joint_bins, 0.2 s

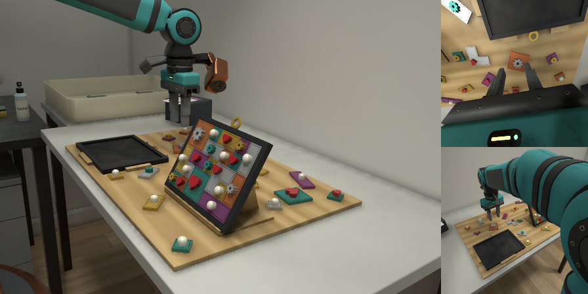R joints 21 -1 109 0 72 -12, 594 -210 97, -1 0 -100, 15 99 0, 40. Camera -31 -959 354, 68 66 -32, 70 -71 3

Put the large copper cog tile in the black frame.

126 132 132 128 120 139 93
